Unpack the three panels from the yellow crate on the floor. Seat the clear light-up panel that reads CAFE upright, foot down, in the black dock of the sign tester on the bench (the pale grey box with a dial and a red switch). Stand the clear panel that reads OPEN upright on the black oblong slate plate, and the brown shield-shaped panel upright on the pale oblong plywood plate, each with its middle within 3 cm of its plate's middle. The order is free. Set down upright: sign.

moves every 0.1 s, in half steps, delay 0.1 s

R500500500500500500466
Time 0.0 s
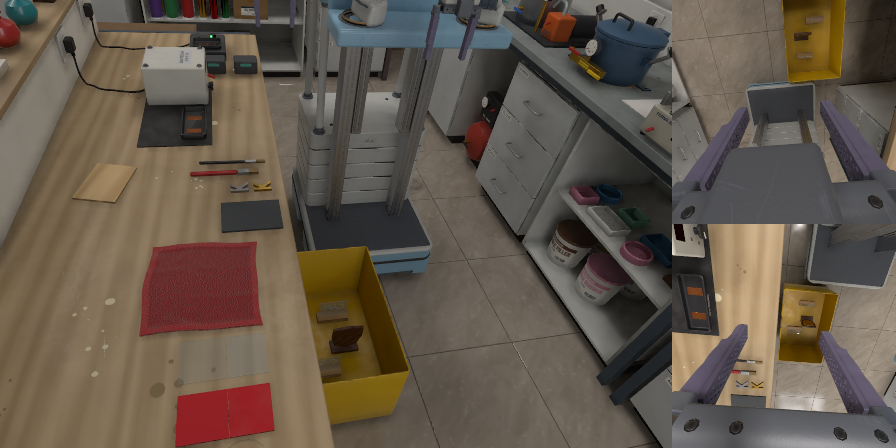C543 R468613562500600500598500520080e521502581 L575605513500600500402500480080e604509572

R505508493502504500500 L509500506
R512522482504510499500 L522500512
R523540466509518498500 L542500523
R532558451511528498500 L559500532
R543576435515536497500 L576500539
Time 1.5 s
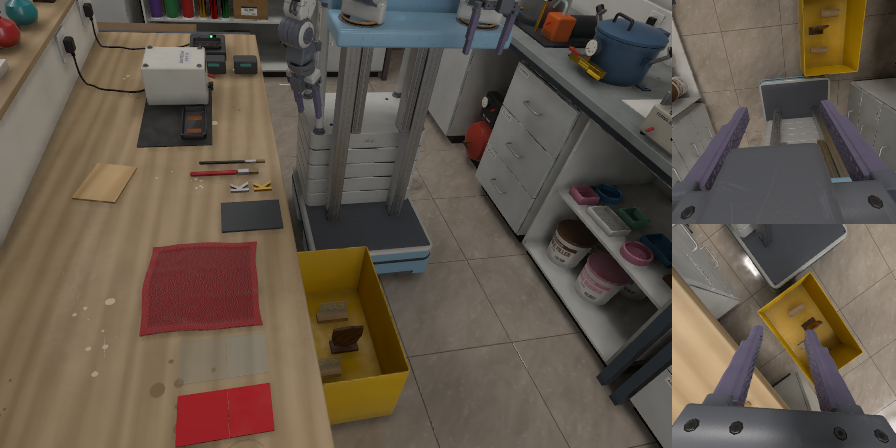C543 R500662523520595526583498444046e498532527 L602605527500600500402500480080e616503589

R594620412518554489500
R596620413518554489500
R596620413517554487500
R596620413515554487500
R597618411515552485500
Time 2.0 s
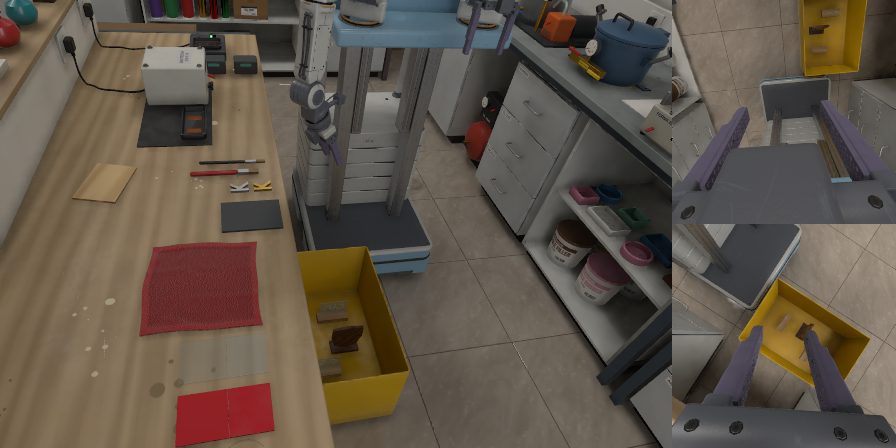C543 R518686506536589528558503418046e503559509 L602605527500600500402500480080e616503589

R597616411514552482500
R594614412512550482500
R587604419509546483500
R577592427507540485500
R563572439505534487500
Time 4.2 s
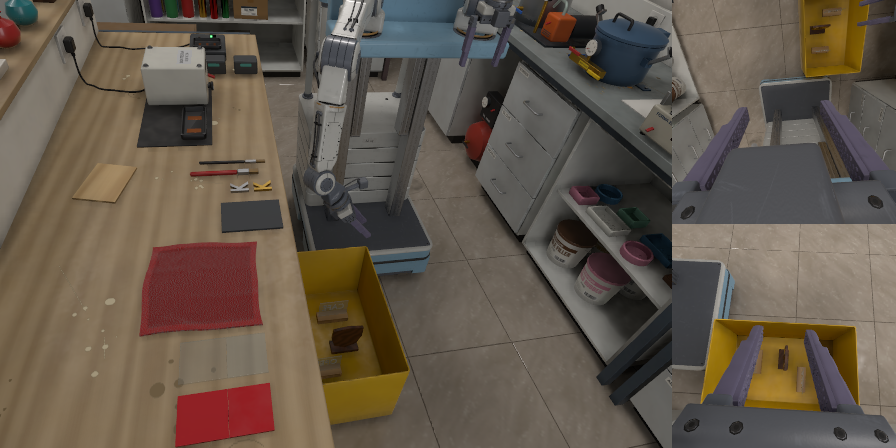C543 R543726484559579517519507402046e511609504 L602615527500600500402500480080e615513588

R500566500e500568502 L500566500e499558494
R500562500e500562502 L500562500e499558496
R500556500e500556500 L500556500e500556500
R500554500e500554500 L500554500e500556500
R500554500e500554500 L500554500e500556500
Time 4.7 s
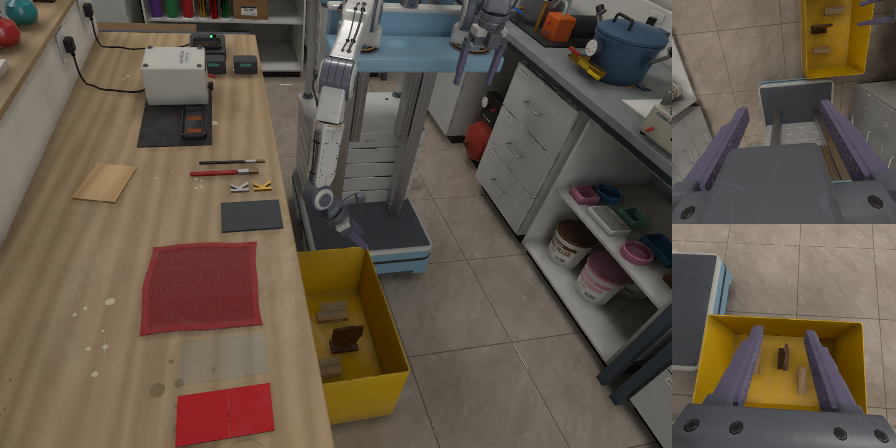C543 R543738484559579517519507402046e511622504 L602628527500600500402500480080e615524588

R500556500e500556500 L500556500e500556500
R500554500e500554500 L500554500e500556500
R500556500e500556500 L500556500e500556500
R500554500e500554500 L500554500e500556500
R500554500e500554500 L500554500e500556500
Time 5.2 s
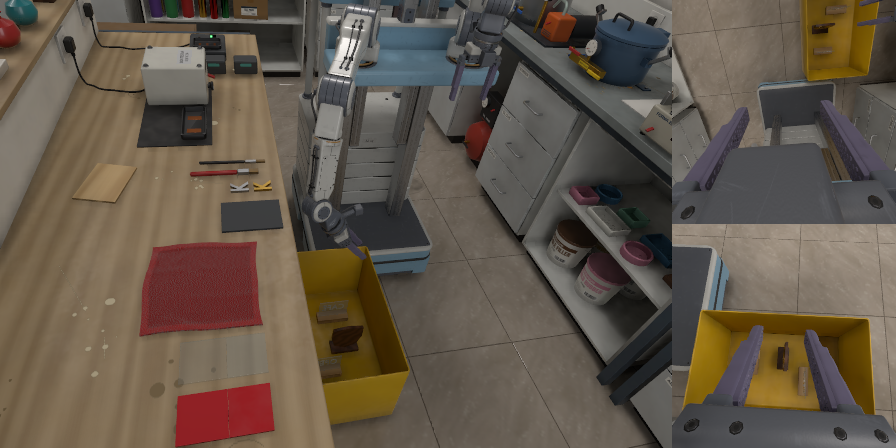C543 R543749484559579517519507402046e511633504 L602639527500600500402500480080e615535588

R500556500e500558500 L500556500e500556500
R500556500e500556500 L500556500e500556500
R500556500e500556500 L500556500e500556500
R500556500e500556500 L500554502e500556500
R500554500e500554500 L500554502e500556500
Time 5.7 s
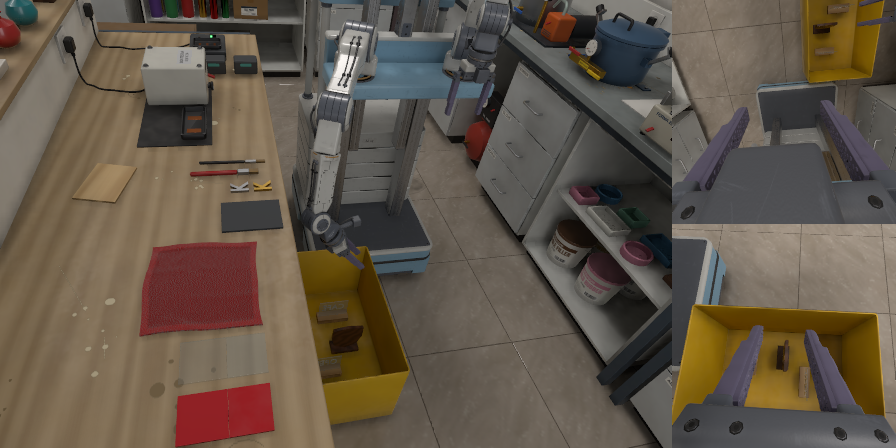C543 R543760484559579517519507402046e511644504 L602650527500600500402500480080e615546588

R500554500e500554500 L500554500e500556500
R500554500e500554500 L500554500e500556500
R500554500e500554500 L500554500e500556500
R500558500e500558500 L502556500e500556498
R500556500e500558500 L502556500e500556498
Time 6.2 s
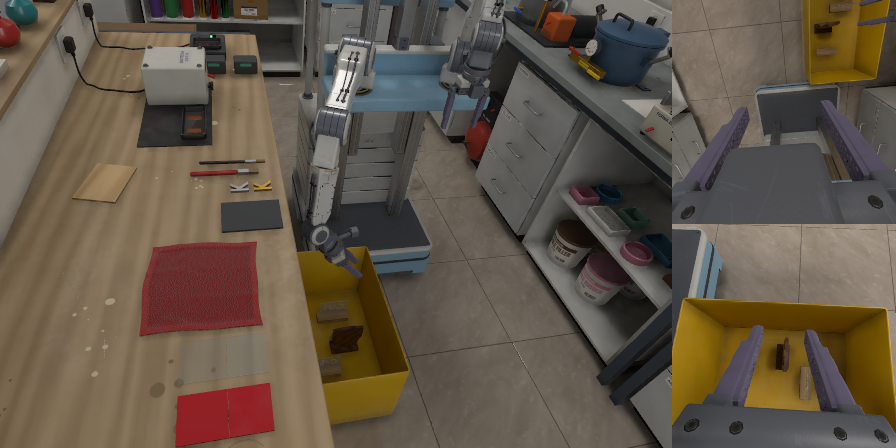C543 R543771484559579517519507402046e511654504 L602660527500600500402500480080e615557588

R500556500e500556500 L500556500e500556498
R500554500e500554500 L500554500e500556500
R500556500e500556500 L500556500e500556498
R500554500e500554500 L500554500e500556500
R500554500e500552500 L500554500e500556500
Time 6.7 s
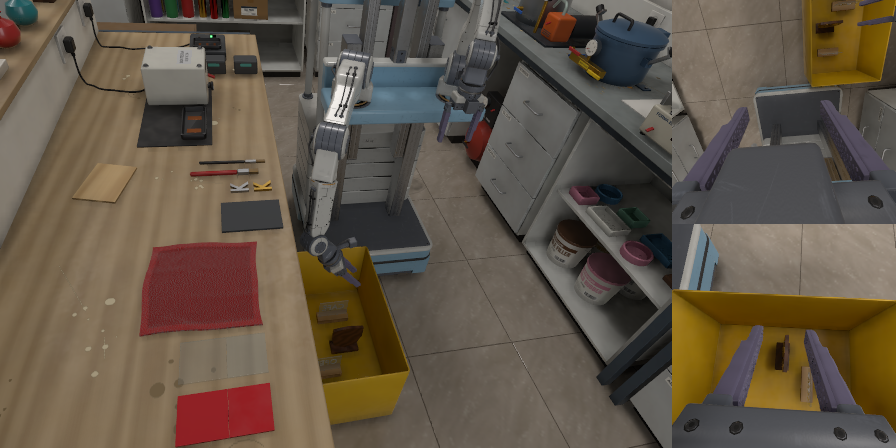C543 R543782484559579517519507402046e511666504 L602672527500600500402500480080e615568588

R500554500e500554500 L500554500e500556500
R500554500e500554500 L500554500e500556500
R500556500e500556500 L500556500e500556500
R500554500e500556500 L500554500e500556500
R500556500e500556500 L500556500e500556498
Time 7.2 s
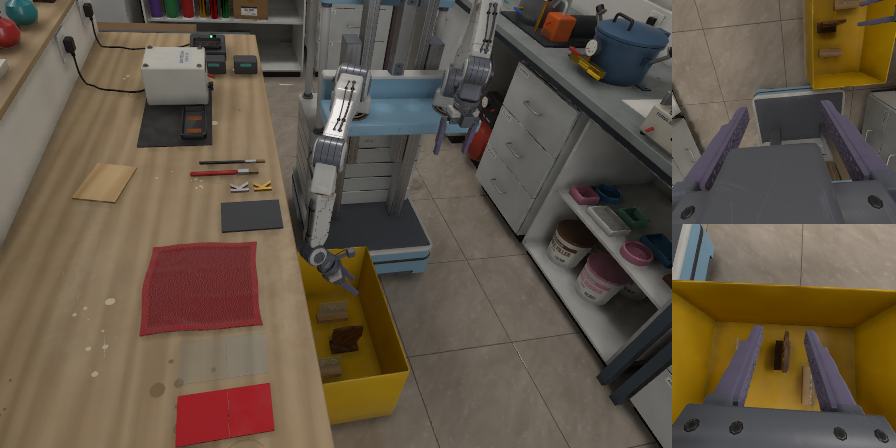C543 R543793484559579517519507402046e511676504 L602683527500600500402500480080e615579588

R500554500e500554500 L500554500e500556500
R500556500e500556500 L500556500e500556500
R500556500e500556500 L500556502e500556500
R500556500e500556500 L500556502e500556500
R500554500e500554500 L500554500e500556500
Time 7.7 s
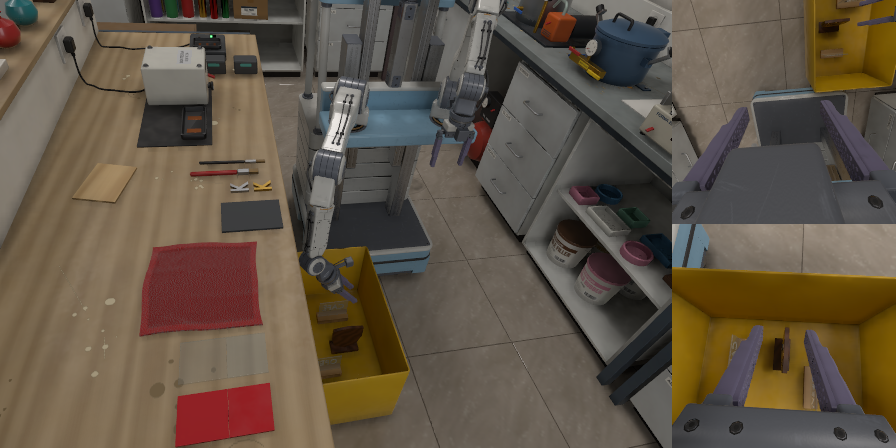C543 R543804484559579517519507402046e511688504 L602694527500600500402500480080e615590588

R500552500e500552500 L500552500e500556500
R500548500e500548498 L500548500e502556502
R500542500e498542498 L500542500e501554506
R500536500e498534498 L500534500e501546504
R500526500 L500526500e502532502
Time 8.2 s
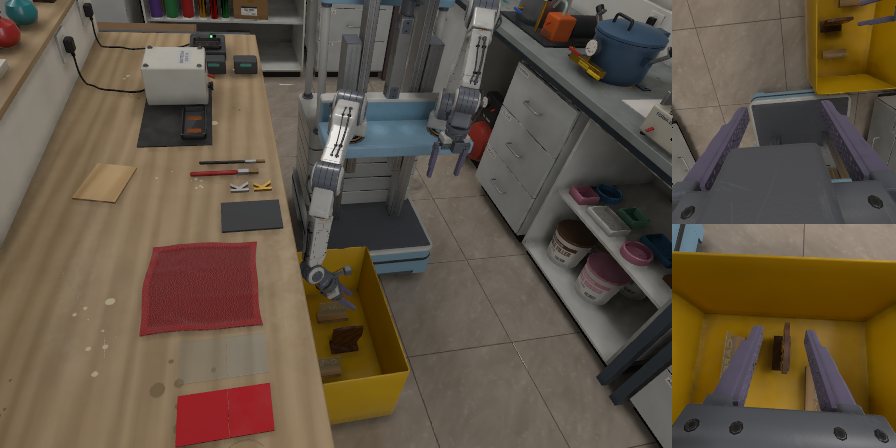C543 R543813484559579517519507402046e511697504 L602703527500600500402500480080e615601589

R500516500 L500516500e500518500
hold
hold
hold
R500502500
R500508500e500508500 L500508500e500508498
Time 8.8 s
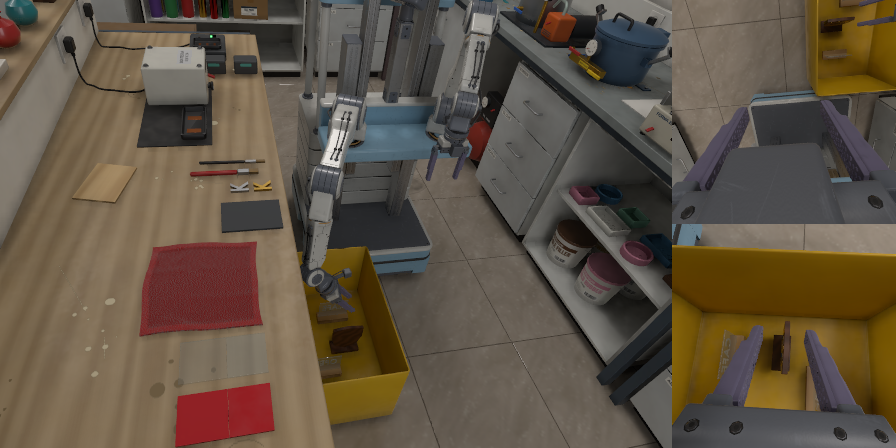C543 R543815484559579517519507402046e511699504 L602705527500600500402500480080e616603589

R500520500e500522500 L500522500e500522498
R500538500e500538500 L500540500e500538498
R500556500e500556502 L500556500e499550496
R500566500e500568502 L500566500e499556494
R500566500e500566502 L500564500e499558496
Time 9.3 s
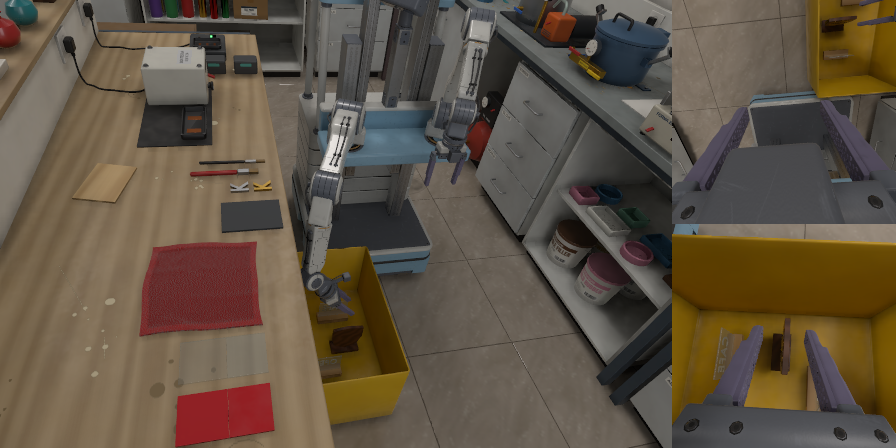C543 R543823484559579517519507402046e511706504 L602712527500600500402500480080e615610588

R500564500e500564502 L500564500e499558496
R500560500e500560500 L500558500e500558498
R500556500e500556500 L500556500e500558500
R500554500e500554500 L500554500e500558500
R500556500e500556500 L500556500e500556500
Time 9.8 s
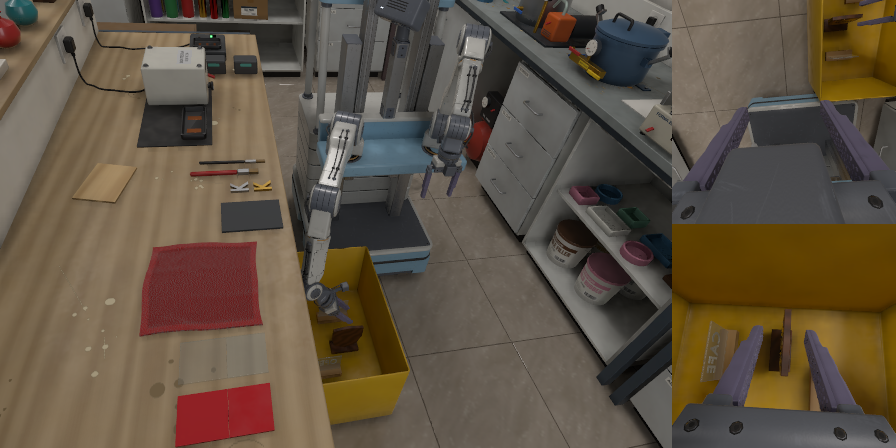C543 R543835484559579517519507402046e511718504 L602724527500600500402500480080e615621588

R500554500e500554500 L500554500e500556500
R500552500e500552500 L500552502e500556502
R500542500e498542498 L500542502e501554506
R500528500 L500528500e501540506
hold
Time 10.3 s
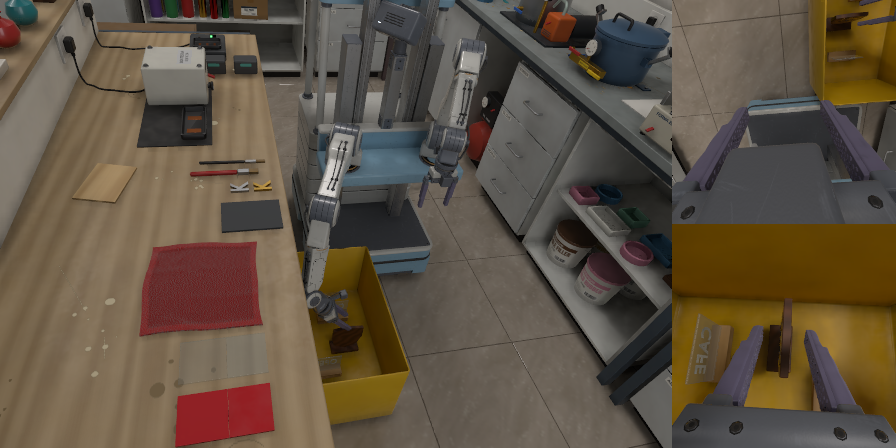C543 R543844484559579517519507402046e511728504 L602734527500600500402500480080e615632588

hold
hold
hold
R502518500
R502536500
R502558500
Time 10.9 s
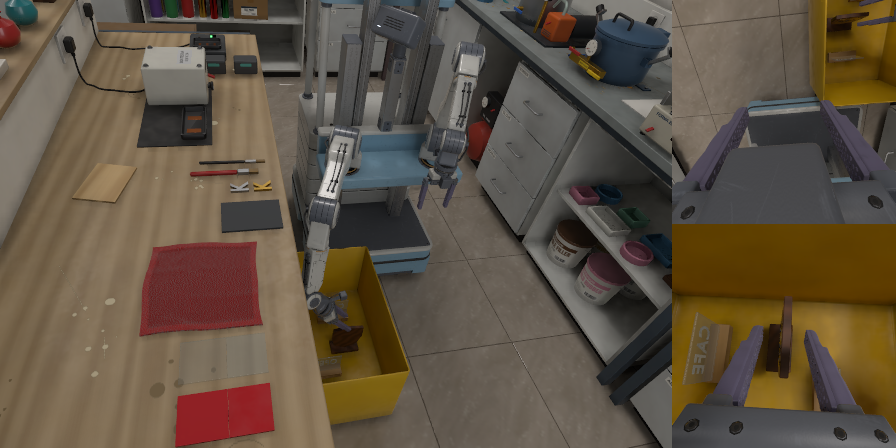C543 R543846484559579517519507402046e512730504 L602734527500600500402500480080e616633589

R502570502500498500500
R502572502
R502568502
R500556500
R500544500
